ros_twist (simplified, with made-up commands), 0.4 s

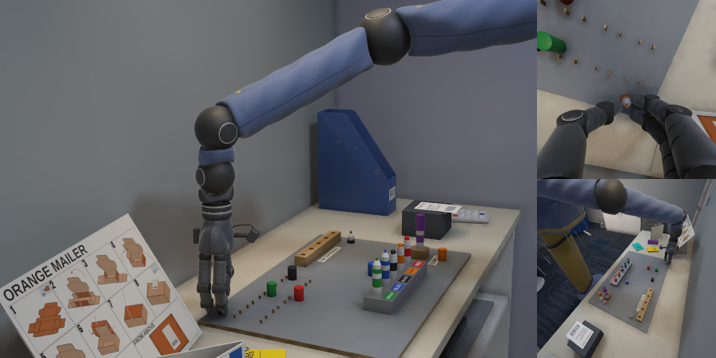R 941 -137 36, 0 6 -100, 3 100 6, 11, tips 0 -18 176, 15 15 178, -15 16 178. Base. Camera 586 1161 603, 18 -96 -23, -98 -18 -3

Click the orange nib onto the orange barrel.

twist: {linear: {x: 0.000, y: 0.000, z: -0.002}, angular: {x: 0.00, y: 0.00, z: 0.00}}
gripper: {position: 0.009}
thumb: {thumb_x: 0.000, thumb_y: -0.008, thumb_z: 0.000}
index: {index_x: 0.000, index_y: 0.005, index_z: 0.000}
middle: {middle_x: 0.000, middle_y: -0.012, middle_z: 0.000}
cmd_vel: {linear: {x: 0.000, y: 0.000}, angular: {z: 0.000}}
